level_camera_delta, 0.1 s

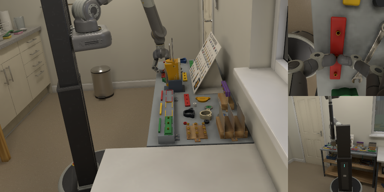R 68 675 1953, 4 100 0, 100 -4 -6, 2, tips 0 -12 157, 30 120 161, 0 13 159, -30 119 162. Base. Camera 1457, -4 39 92, 100 10 0

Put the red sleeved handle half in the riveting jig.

R500497500500500500498t500519487i500492506m500469477r500492506 B500500500
